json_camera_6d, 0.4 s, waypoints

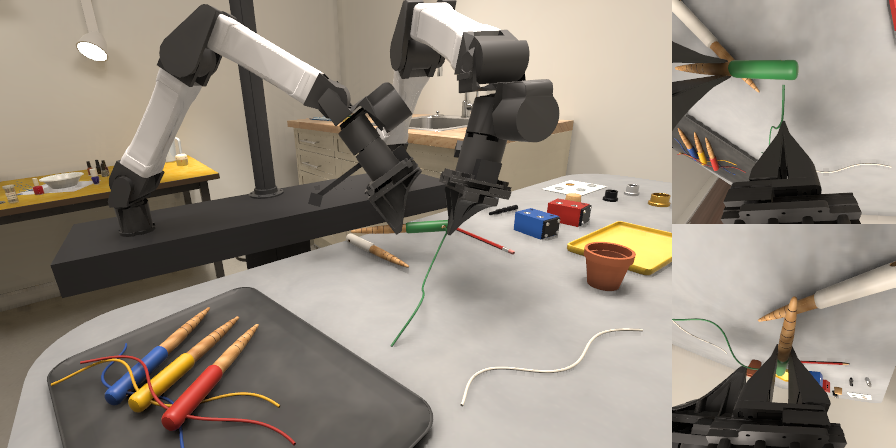R 107 5 689, 60 79 9, 12 -20 97, 15. L 183 6 609, -20 96 21, 98 20 1, 0. Camera 312, -6 -94 -34
{"right": {"position": [0.107, 0.005, 0.689], "rotation": [-0.791, 0.574, 0.214, 0.119, -0.198, 0.973], "gripper": 0.015}, "left": {"position": [0.183, 0.006, 0.609], "rotation": [0.035, -0.212, 0.977, 0.979, 0.204, 0.009], "gripper": 0.000}}

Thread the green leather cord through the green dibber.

{"right": {"position": [0.106, 0.008, 0.686], "rotation": [-0.792, 0.572, 0.211, 0.118, -0.197, 0.973], "gripper": 0.010}, "left": {"position": [0.183, 0.006, 0.609], "rotation": [0.036, -0.211, 0.977, 0.979, 0.204, 0.008], "gripper": 0.000}}
